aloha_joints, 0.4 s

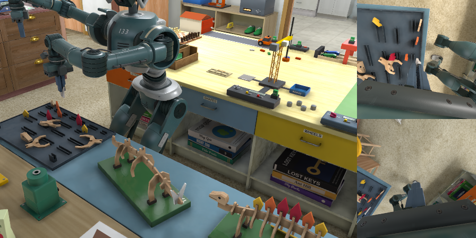R joints 138 82 -113 96 -80 114 44, 365 -480 280, -1 1 -100, -48 -88 0, 0. L joints 91 4 -88 96 -89 92 3, 373 -71 133, 0 -1 -100, -100 -3 0, 5. Torso joints 309. Base. Camera 903 1273 745, -59 -64 -49, -75 66 3
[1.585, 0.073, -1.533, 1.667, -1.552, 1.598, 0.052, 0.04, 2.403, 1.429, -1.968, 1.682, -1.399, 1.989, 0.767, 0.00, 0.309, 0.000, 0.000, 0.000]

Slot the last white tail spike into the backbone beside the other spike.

[1.593, 0.073, -1.525, 1.666, -1.543, 1.607, 0.051, 0.00, 2.404, 1.428, -1.968, 1.683, -1.398, 1.989, 0.768, 0.01, 0.309, 0.000, 0.000, 0.000]
